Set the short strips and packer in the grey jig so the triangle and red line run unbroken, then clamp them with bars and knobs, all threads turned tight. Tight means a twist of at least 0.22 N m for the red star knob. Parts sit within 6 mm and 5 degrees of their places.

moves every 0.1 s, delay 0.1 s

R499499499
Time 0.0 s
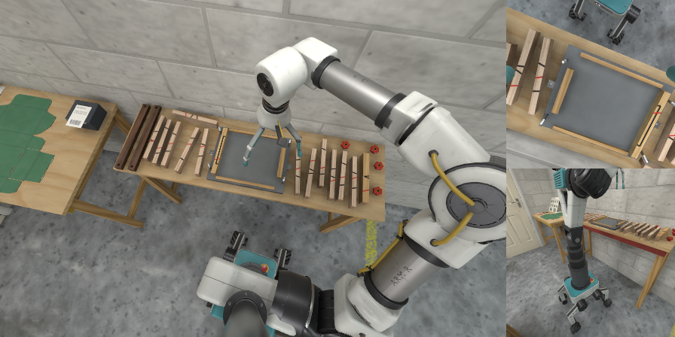C569 R511667332500600500406500534175t500404700i583548700m417548700e574582269 E520569

B500503504
B501510514
B503520528
R493500502 B504531542
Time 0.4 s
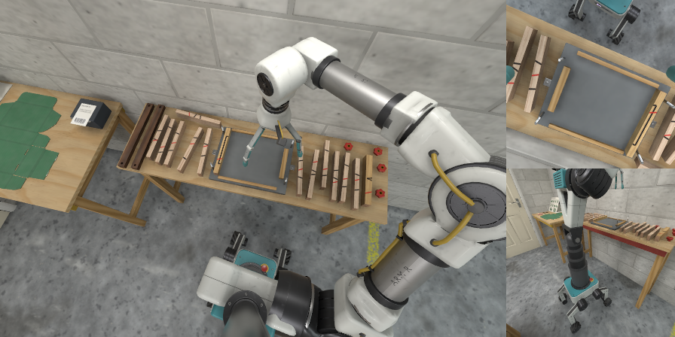C569 R510666333499600500406499534175t500404700i583548700m417548700e573582270 E520569

B504540554
B504547563
B505550570
B505552573
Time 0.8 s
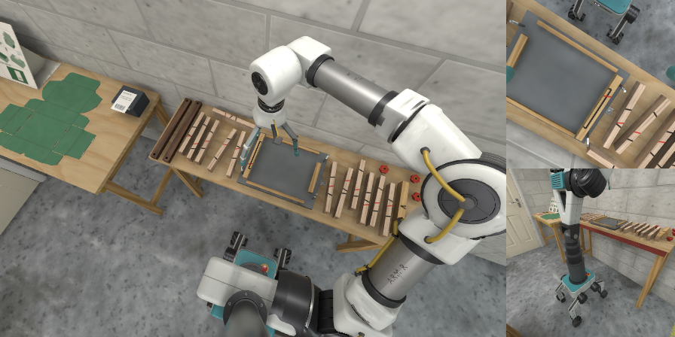C569 R508667333500600500406500534175t500404700i583548700m417548700e573582268 E520569

B504552574
B504551572
B504547567
B504541559
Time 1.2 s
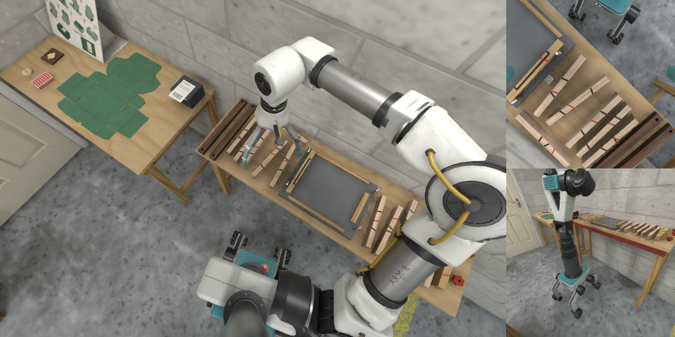C569 R511667332500600500406500534175t500404700i583548700m417548700e577582266 E520569

B503534549
B503526536
B502516522
hold
